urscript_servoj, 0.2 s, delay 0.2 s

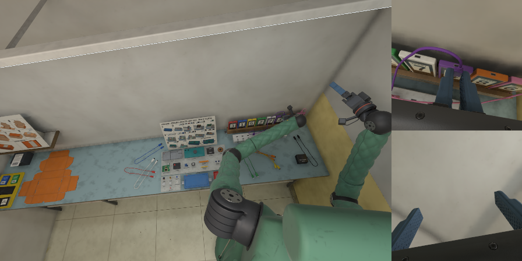R joints 37 6 -12 128 36 -77 -138, 758 -40 737, 75 65 -14, -42 62 66, 110. L joints 40 12 -48 76 -6 -82 72, 956 81 205, 60 35 -72, 50 -86 1, 11. Torso joints 933. Base. Camera -2 228 1422, 42 30 -85, 42 -90 -11
servoj([0.6445, 0.1090, -0.2159, 2.2337, 0.6319, -1.3422, -2.4068]) # right
rq_move(0) # right
servoj([0.6969, 0.2040, -0.8370, 1.3339, -0.1095, -1.4383, 1.2623]) # left
rq_move(229) # left
set_torso([0.933])
set_base([0.000, 0.000, 0.0000])

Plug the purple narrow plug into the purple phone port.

servoj([0.6436, 0.1092, -0.2158, 2.2360, 0.6322, -1.3426, -2.4065]) # right
servoj([0.7102, 0.1990, -0.8397, 1.2536, -0.1195, -1.3578, 1.2613]) # left
rq_move(255) # left
set_base([0.000, 0.000, -0.0006])
